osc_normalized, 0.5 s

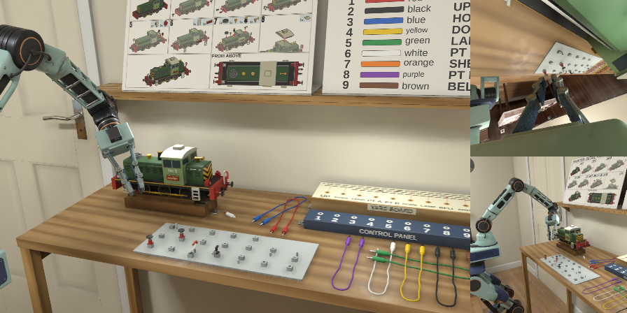R 455 -193 924, -41 -61 -68, 70 -68 19, 17. Base. Camera -535 -928 1376, 87 38 -31, 39 -92 -5

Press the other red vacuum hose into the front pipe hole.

[-0.283, -0.607, -0.105, 0.216, -0.210, -0.453, 0.75, 0.000, 0.000, 0.000]
